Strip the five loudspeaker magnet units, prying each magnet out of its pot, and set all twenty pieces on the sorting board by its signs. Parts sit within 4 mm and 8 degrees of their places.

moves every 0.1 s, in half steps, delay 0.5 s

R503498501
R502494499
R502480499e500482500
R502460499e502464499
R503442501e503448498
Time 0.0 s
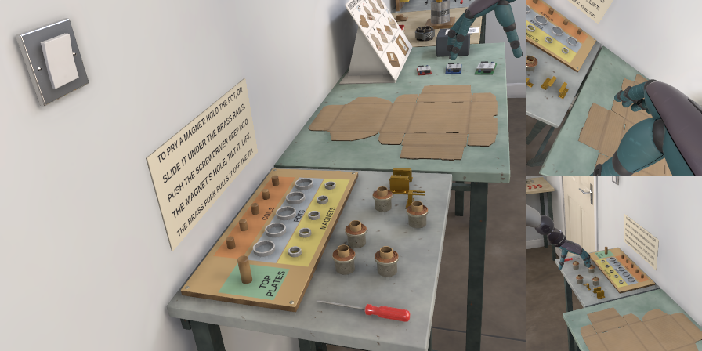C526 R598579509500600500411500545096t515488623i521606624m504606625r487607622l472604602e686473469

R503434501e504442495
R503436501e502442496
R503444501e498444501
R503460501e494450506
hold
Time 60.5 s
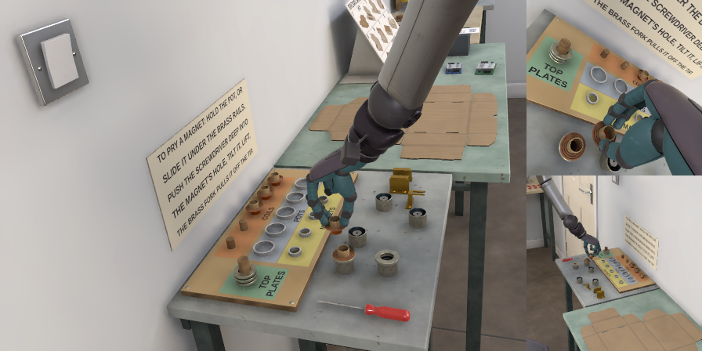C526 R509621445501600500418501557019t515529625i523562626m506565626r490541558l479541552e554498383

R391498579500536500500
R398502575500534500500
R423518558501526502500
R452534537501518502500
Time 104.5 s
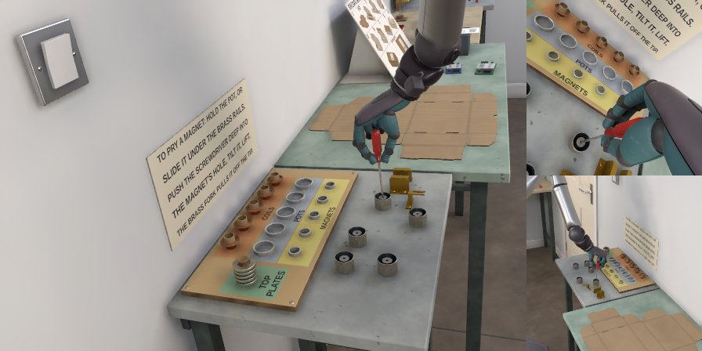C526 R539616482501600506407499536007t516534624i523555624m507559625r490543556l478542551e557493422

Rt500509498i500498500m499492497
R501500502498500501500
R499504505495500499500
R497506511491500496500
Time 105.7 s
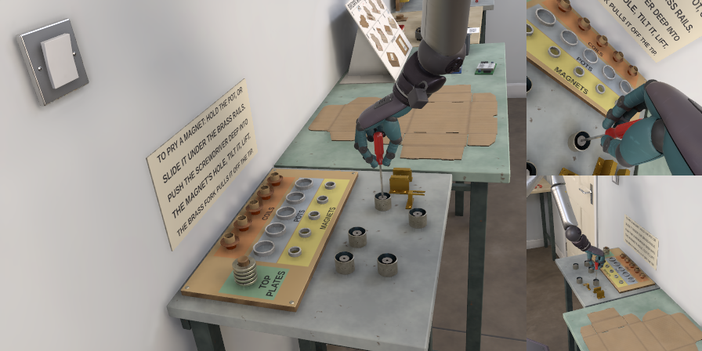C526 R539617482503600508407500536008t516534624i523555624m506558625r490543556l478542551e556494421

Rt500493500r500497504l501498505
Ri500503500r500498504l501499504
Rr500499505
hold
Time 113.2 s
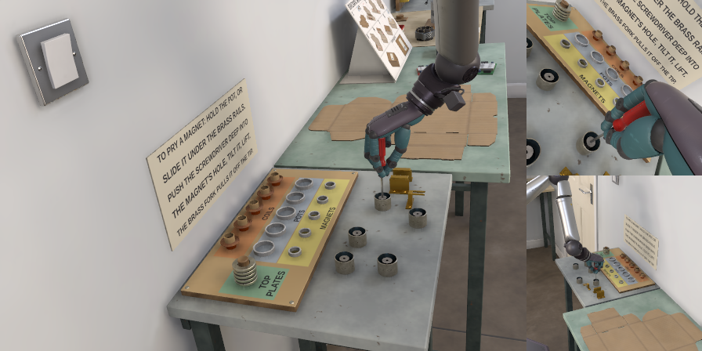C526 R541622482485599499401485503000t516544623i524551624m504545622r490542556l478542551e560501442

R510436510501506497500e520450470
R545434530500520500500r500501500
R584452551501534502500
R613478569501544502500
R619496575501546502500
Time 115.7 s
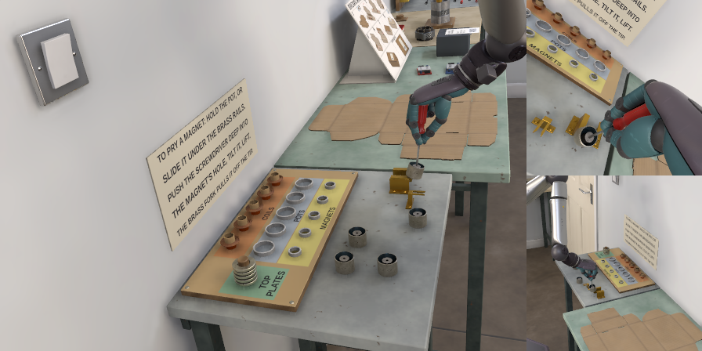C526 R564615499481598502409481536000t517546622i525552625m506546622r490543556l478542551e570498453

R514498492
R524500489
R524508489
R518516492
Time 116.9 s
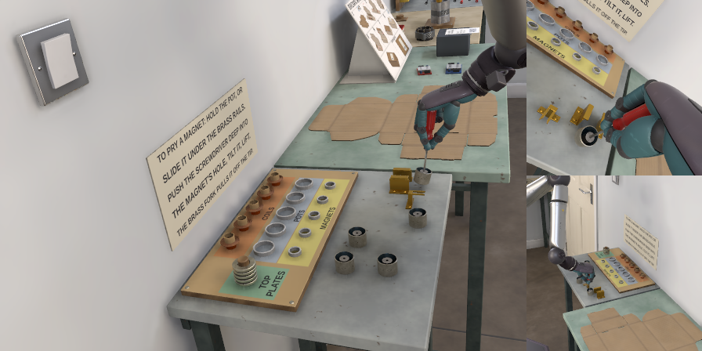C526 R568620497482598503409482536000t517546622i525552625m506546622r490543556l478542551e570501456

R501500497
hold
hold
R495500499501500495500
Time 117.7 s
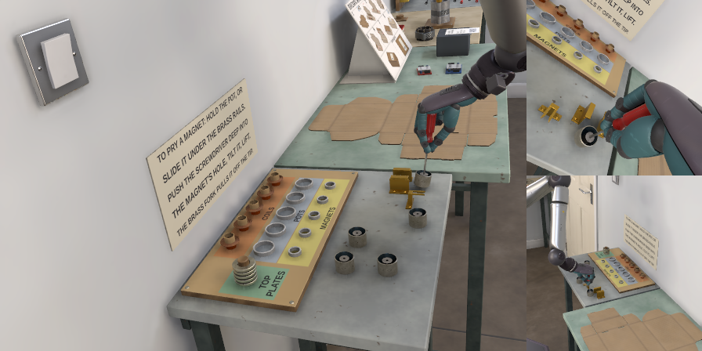C526 R568620497482598503409482536000t517546622i525552625m506546622r490543556l478542551e570501456

R493514500
hold
R502510499
hold
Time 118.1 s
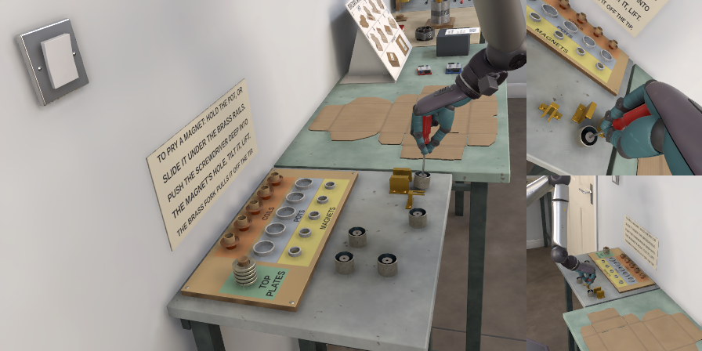C526 R566621498491599505407489536000t517546622i525552625m506546622r490543556l478542551e566500451

hold
R498504501
R493500504
R482500508
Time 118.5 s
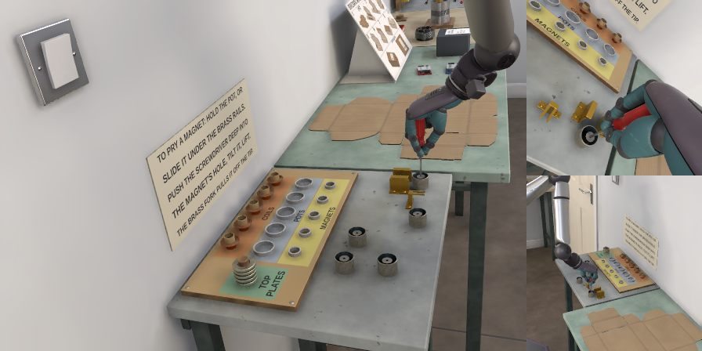C526 R565622498495600507407493536000t517546622i525552625m506546622r490543556l478542551e564500448

R474500510
R468500512
R466500513
R466500513
R468500513
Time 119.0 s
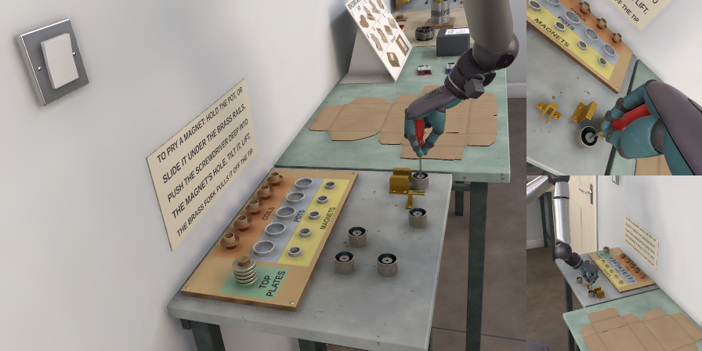C526 R563622498496600507407494537000t517546622i525552625m506546622r490543556l478542551e564500448

R479500507
hold
hold
R500500500
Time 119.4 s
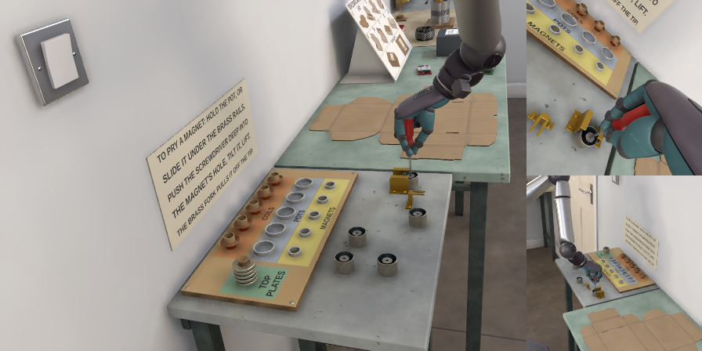C526 R558621500496600507407494536000t517546622i525552625m506546622r490543556l478542551e563500447

hold
hold
R503512498498498504500
R506522499495498507500
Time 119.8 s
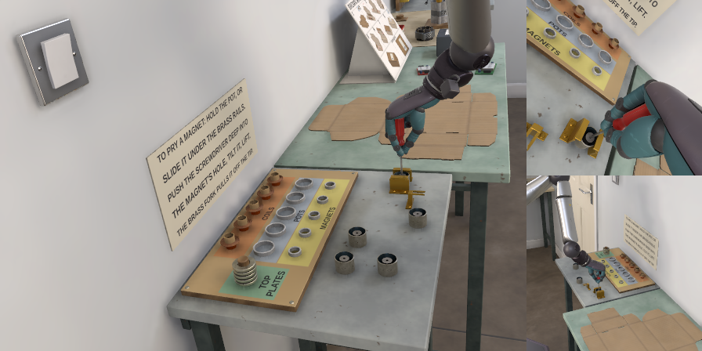C526 R555621501496600507407494536000t517546622i525552625m506546622r490543556l478542551e563500446

R506528499493498508500
R506534499
R507536500487500505500
R507536505480500505500
R508538507475500505500e511540544
R507538505475500505500
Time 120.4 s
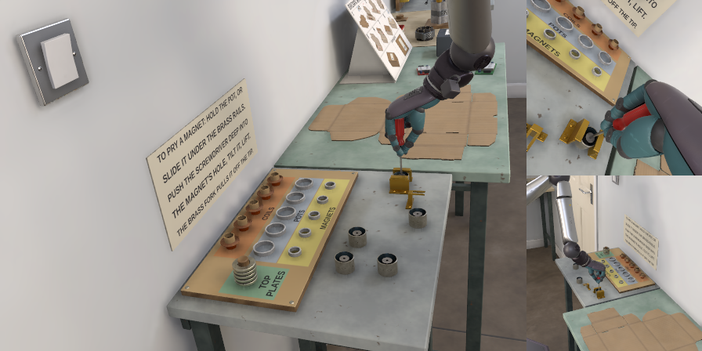C526 R555622502493600506407492536000t517546622i525552625m506546622r490543556l478542551e564501448

R505540501
hold
R502536487501500495500
R499534482513498490500
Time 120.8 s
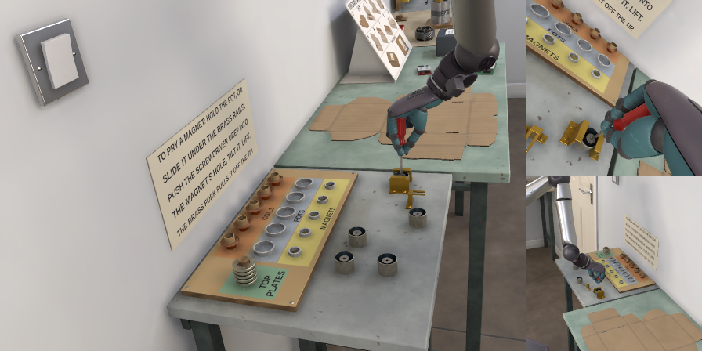C526 R556622502489599500408489537000t517545622i524551625m506546622r490543556l478542551e566502453

R496534477523498487500
R496534477526500485500
R496536477528500484500
R497536479527500482500
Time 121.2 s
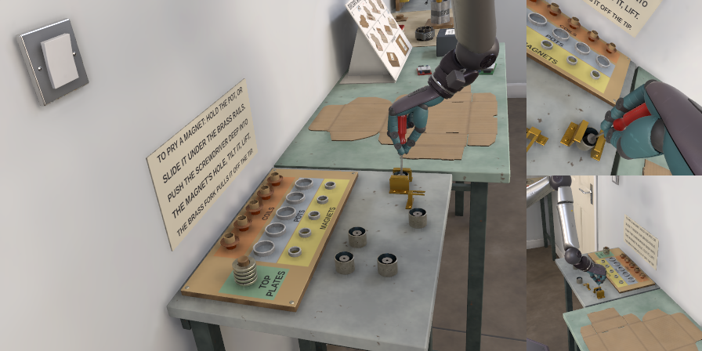C526 R556622504486599493408489537000t516545622i525552625m506546622r490543556l478542551e567504455

R500534484522500485500
hold
R504534500500500496500
R507534505488500500500
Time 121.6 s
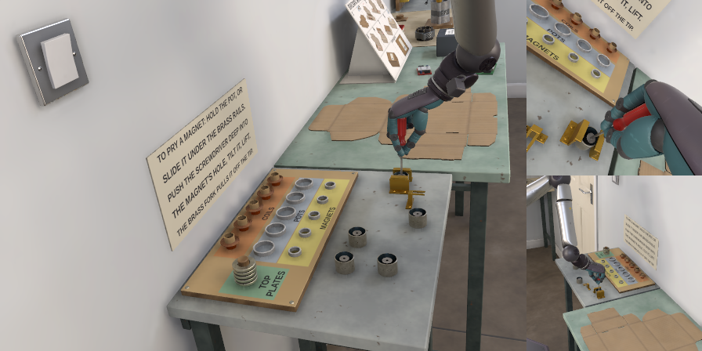C526 R555622501490599506407489536000t517546622i525552625m506546622r490543556l478542551e563502448

R510534510479500503500
R511534512477500504500
R510534510480500502500
hold
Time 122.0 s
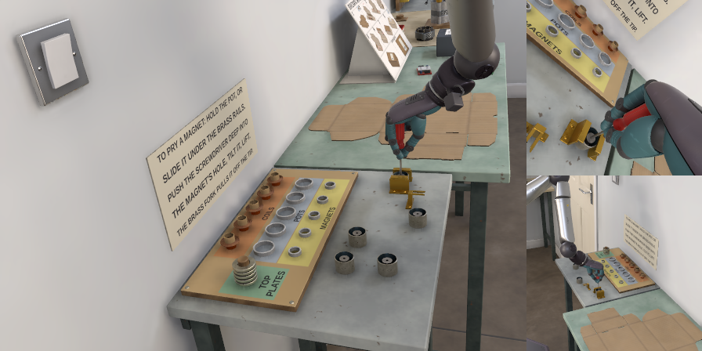C526 R554623500495598517407489535000t517545622i525552625m506546622r490543556l478542551e560502443

hold
hold
hold
R505522497499500503500
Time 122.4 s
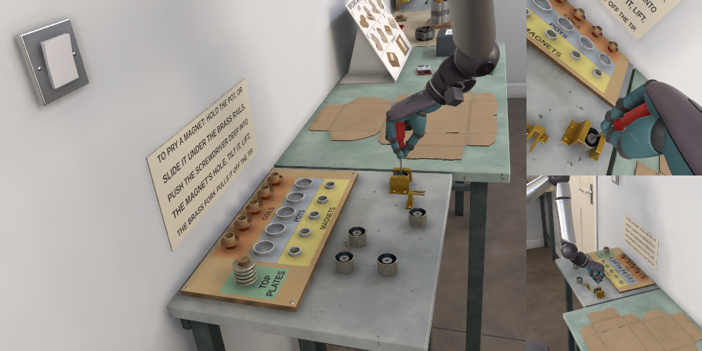C526 R555622501491599508407489536000t517545622i525552625m506546622r490543556l478542551e564501449

R507514496500500509500
R515512494505500520500
R520512491510498529500
R527514487514498536500
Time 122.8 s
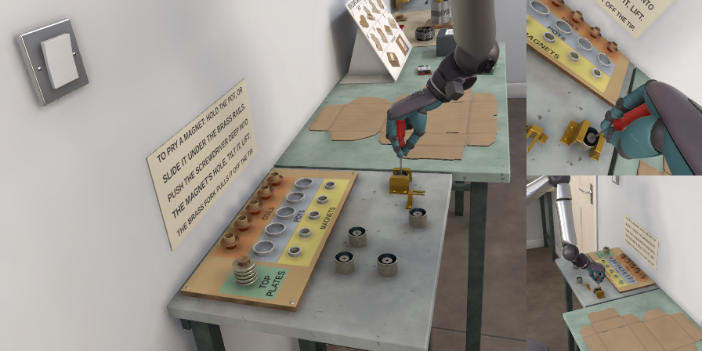C526 R555622502490599505407489536000t517546622i525552625m506546622r490543556l478542551e564502450

R531514485516500539500e522558563
R531514482515500542500
R530514483515500542500
R522510485512500532500
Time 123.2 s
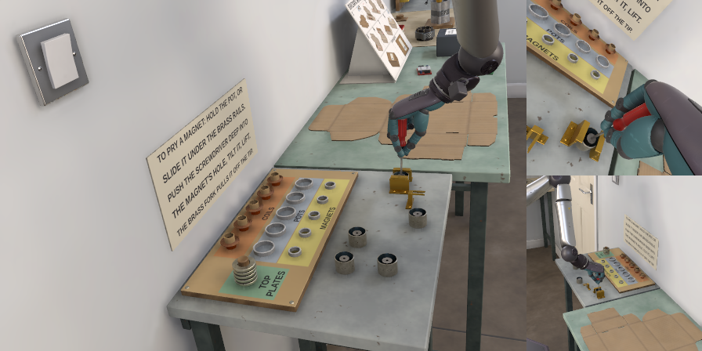C526 R556622501484599506408483536000t517545622i525552625m506546622r490543556l478542551e566503453

R515502489507500521500
R506496494503500510500
R501488497500500500500
R493482500496500493500
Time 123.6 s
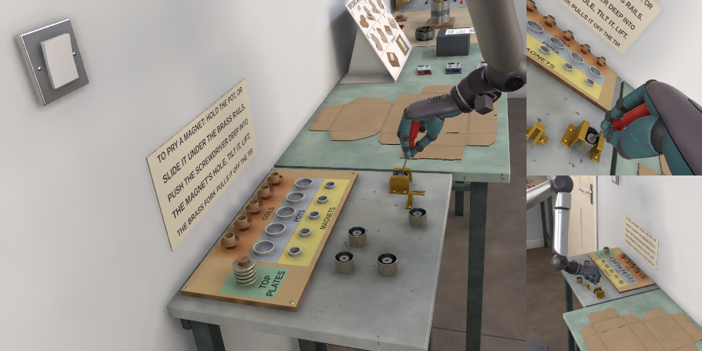C526 R560623500464592514414462533000t517545622i525552625m506546622r490543556l478542551e570511463

R486474503494500485500
R478466506490498478500
R473460509489498472500
R469466511487500468500
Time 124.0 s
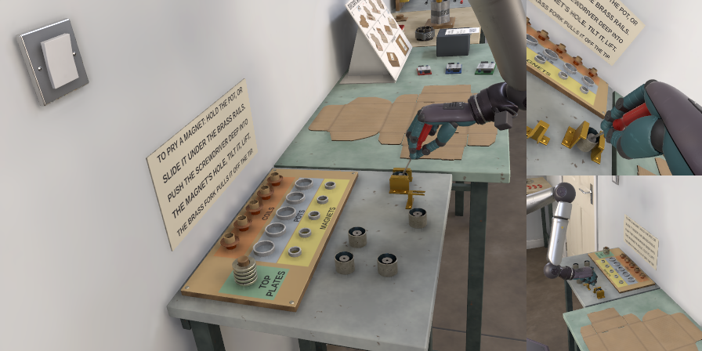C526 R561624499455587518419451532000t516545622i525552625m506546622r490543556l478542551e573514467

R468464512488500468500
R470468512488502468500
R474468510489500469500
R482470508
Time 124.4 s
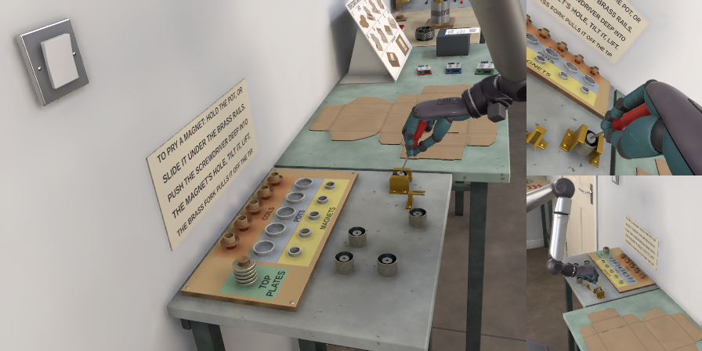C526 R559621499463592514415460533000t517545622i525552625m506546622r490543556l478542551e570506460

R493474504496500489500
hold
hold
hold
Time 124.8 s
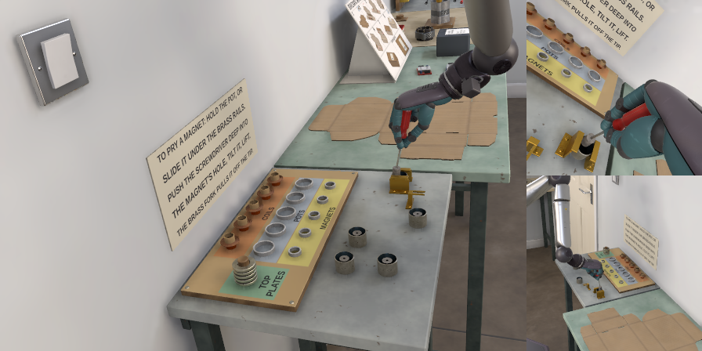C526 R554616501480598507409479535000t517545622i525552625m506546623r490543556l478542551e567497449

hold
R515500473
R528502445502500499500
R546504411e496484472
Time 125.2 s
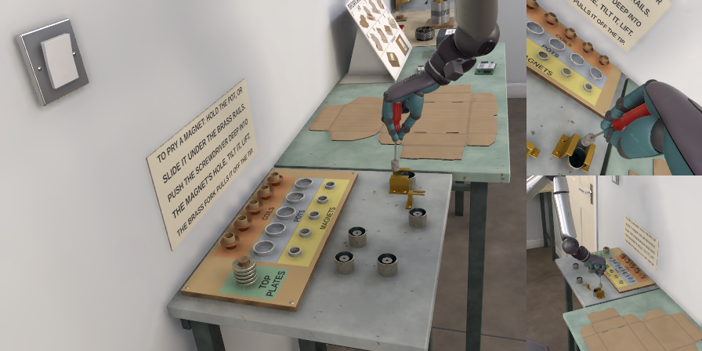C526 R553612501487599505408486536000t517546622i525552625m506547623r490543556l478542551e568493446

R556506392e492486470
R562512386
R557520394501500497500
R541540423
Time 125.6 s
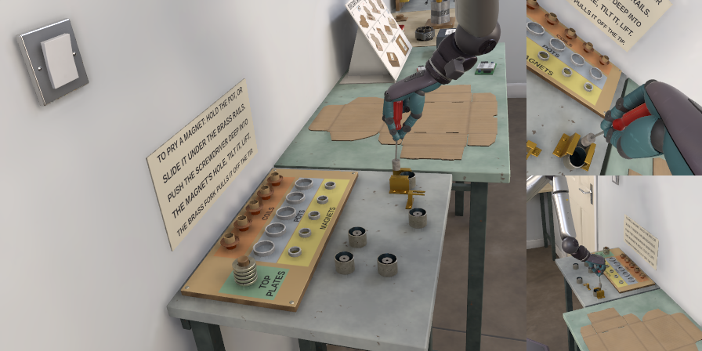C526 R555612499487599505408486536000t517546622i525552625m506547623r490543556l478542551e568492445

R519556457
R499550487
R488532502
R481512506t500510496i497492497m500496498
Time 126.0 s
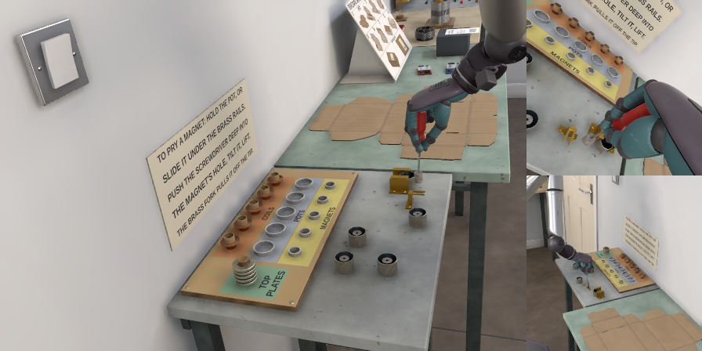C526 R563614482488599506408486536000t517546622i525552625m506547623r490543556l478542551e567491441

R481502506
R484502504
R492506502t500508497i497494498m500497498
Rt500503499i499498499m500499499
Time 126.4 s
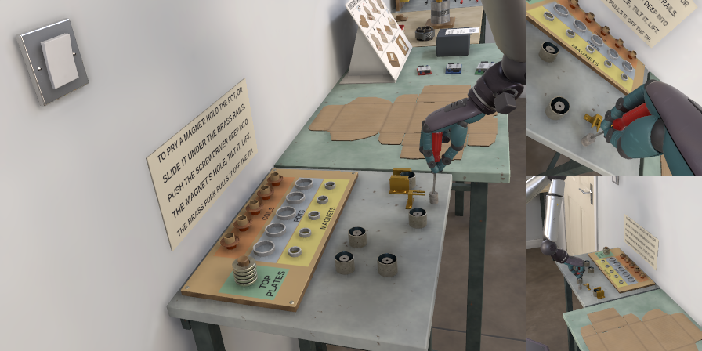C526 R565622477489599506407487536000t517546622i525552625m506547623r490543556l478542551e563497444

Rt499499500i500501500m500501500
Rt499497500i500503500m500503500
Rt499495500i500505500m500505500
Rt498483501i500514500m500522502r500498503l500498504
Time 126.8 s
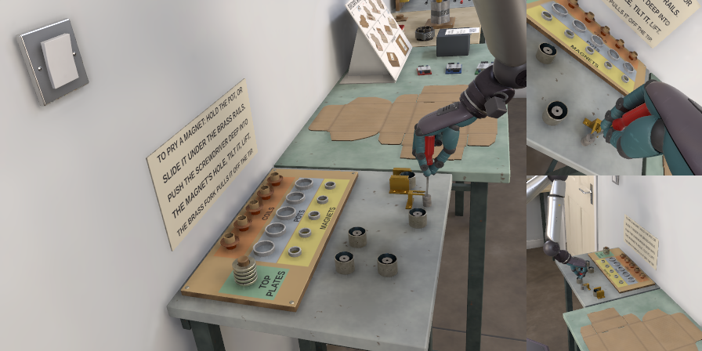C526 R562623477489599506407487536000t517545623i525553625m506547623r490543556l478542551e563498443

Rt498484501i500517499m500524501r500497504l500499503
Rt498487501i499512499m500518501r500498506l501498506
Rt499493501i499504500m500505501
Ri499499500m500499501l500500503
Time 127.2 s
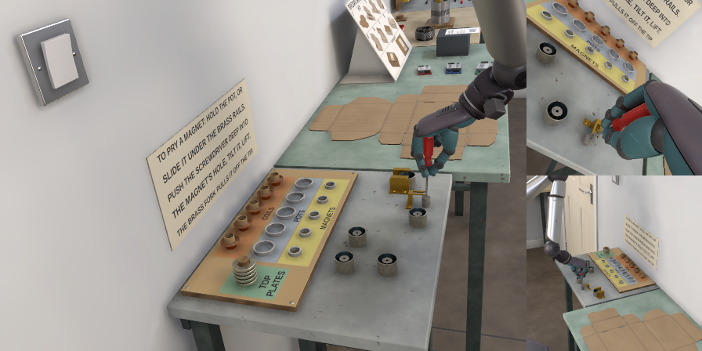C526 R562623478489599506407487536000t518542623i525556625m506549623r490543556l478542551e562498443

R503502501i499498501r500500502l500500502
R498488501499500494500r500500502l500500502
R492472502500500488500r500500502
R488460502500500484500r500500502
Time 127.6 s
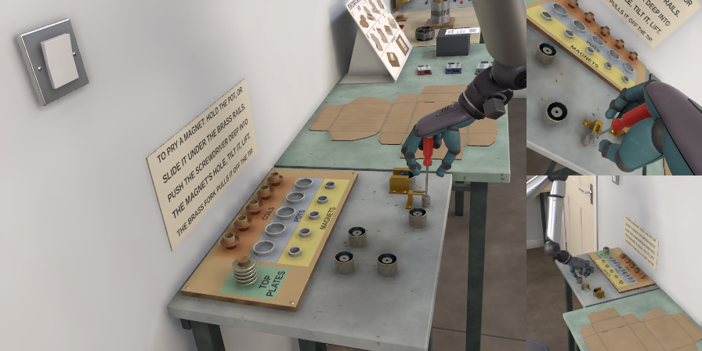C526 R562623478488599506408487536030t515526624i524571625m506572624r490540562l479539556e562498443

R488456502500502484500
R492468502e510460457
R494480501
R498492501
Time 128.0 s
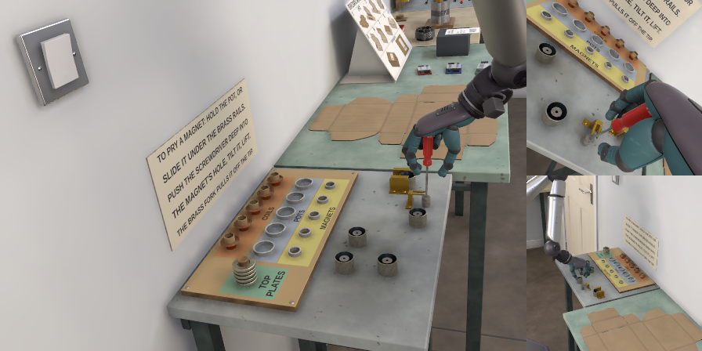C526 R561622478491599505407489536030t515524625i523569626m506570625r490540564l478539559e563496441

hold
hold
hold
hold
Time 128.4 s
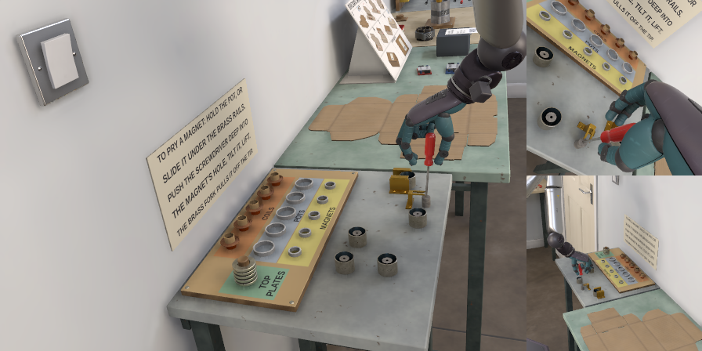C526 R560616478498600505407496537030t515524625i523569626m506570625r490540566l478539559e565488434

R508502498500500504500
R513502495501500511500
R517502493503500514500
R515502494503500514500
R511500496
hold
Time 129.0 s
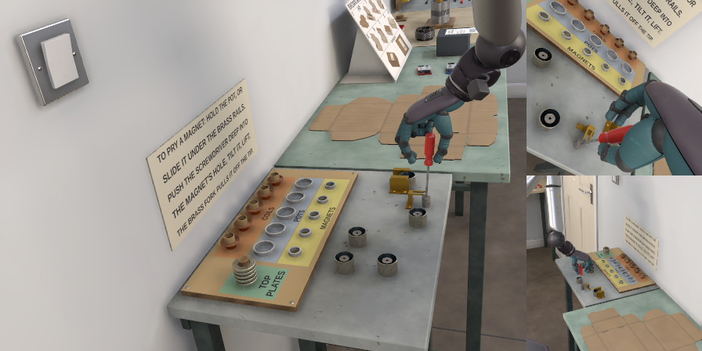C526 R560616478498600506407496537030t515524625i523569626m506570625r490540566l478539559e565488434

hold
Rt500506500i500494500m500496501
hold
Rt500506500i500494500m500495500
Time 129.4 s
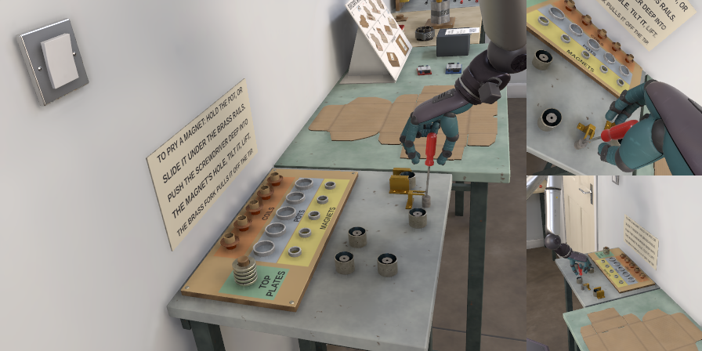C526 R562616477491599507408489536030t515524625i523569626m506570625r490540566l478539559e565491438

Rt500505500i500494500m500494500
Rt500505500i500494500m500494500
Rt500505500i500494500m500494500
Rt500505500i500495500m500494500
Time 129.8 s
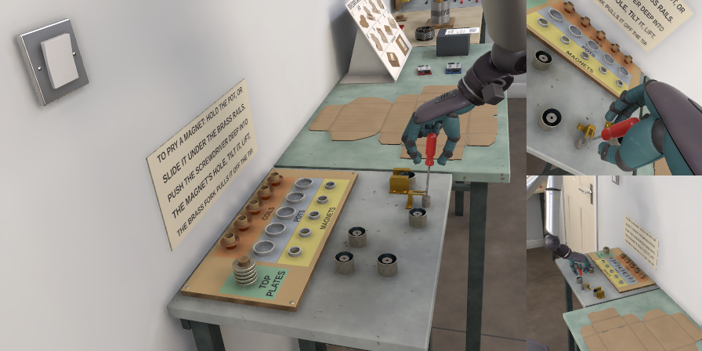C526 R562616477490599507408488536023t515528625i523565626m506567626r490540566l478539559e565491438

Rt500508497i500496498m500496498
Rt502520492i498491496m500492495r500500498l500500498
Rt503527488i498488494m500489493r500500497l501500497
Rt502522491i498490496
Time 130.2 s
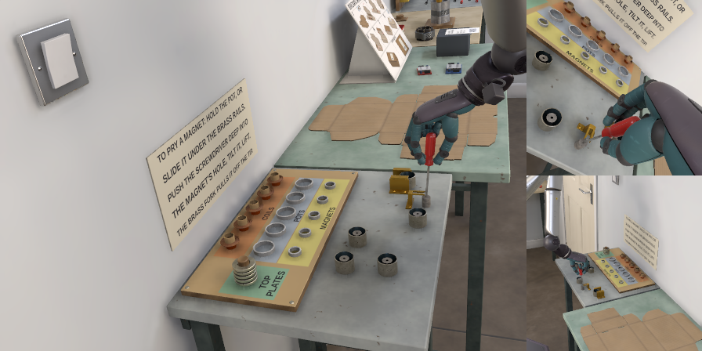C526 R562616477490599507408488536011t515533625i524559626m506561626r490540566l478539559e565491438

R504496502t502524490i497488495m499487494r500500497l501501498
R502492503t502525489i497487495r500500497l501500498
R499492505l500500498
R494494506r500500497l500500498
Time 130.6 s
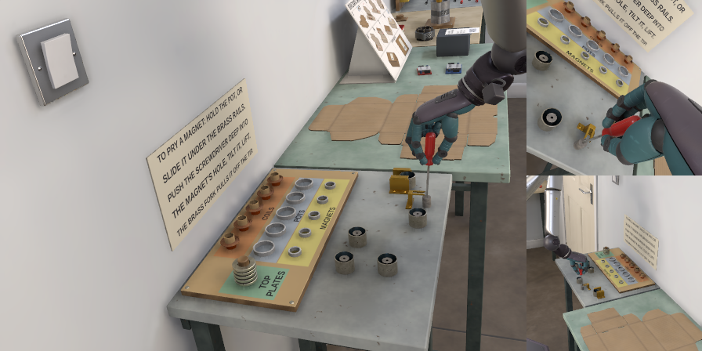C526 R562616477490599507408488536007t516536624i524557625m506560625r490540564l479539558e565491438

R490496506t503523490i497489496l500500498
R487496505
R490492503t502521491i497490496r500501498l500501498
R495486503
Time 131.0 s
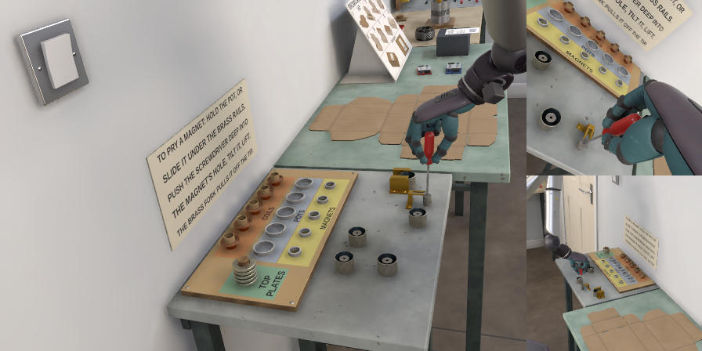C526 R562615478490599507408488536005t515537624i524555625m505559625r490540561l479540555e565490438

R500482500t502520492i497490496m500488495
R500478500501500502500t502519492r499501499l500501499
R502480499i497491496m500489495
Rt502518493
